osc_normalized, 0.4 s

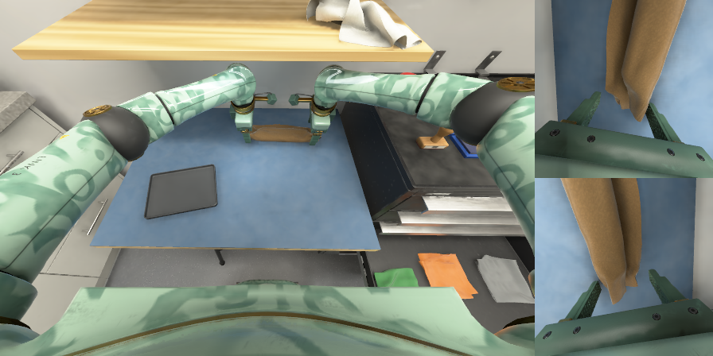R 641 -162 847, 24 -1 -97, 97 -3 24, 84. L 650 67 847, 23 -2 -97, -97 4 -23, 78. Base. Head 0 58. Camera 158 0 1302, 53 0 -85, 0 -100 0

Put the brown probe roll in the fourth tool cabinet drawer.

[0.016, -0.001, -0.049, 0.002, 0.208, 0.002, -0.52, 0.016, -0.001, -0.045, 0.007, 0.196, 0.004, -0.42, 0.000, 0.000, 0.000, 0.000, 0.000]
